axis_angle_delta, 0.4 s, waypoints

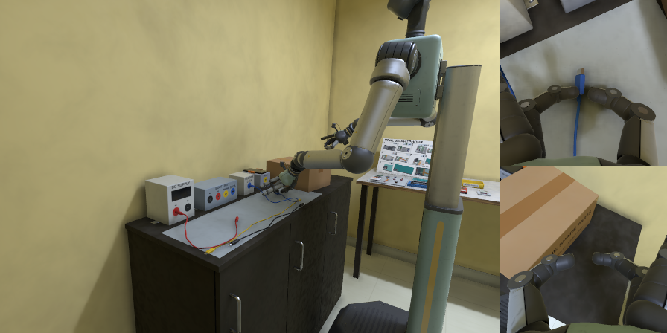R 493 -303 1062, 75 25 -61, 46 -86 21, 21, tips 0 -20 129, 23 102 129, 0 18 131, -23 103 129. L 553 129 875, 58 -16 -80, -43 -89 -13, 10, tips 0 15 129, 23 -103 129, 0 -13 130, -23 -103 129. Base. Camera -95 1273 1270, 58 -79 -20, -81 -59 1

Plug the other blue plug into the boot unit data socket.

right position: 0.0 0.0 0.0; gripper: 2.2; thumb: 0.0 0.0 0.0; index: 0.0 0.0 0.0; middle: 0.0 -0.1 0.0; ring: 0.0 0.0 0.0
left position: -0.2 -0.5 -0.5; gripper: 1.1; thumb: 0.0 0.0 0.0; index: 0.0 0.0 0.0; middle: 0.0 0.0 0.0
base: 0.0 0.0 0.0
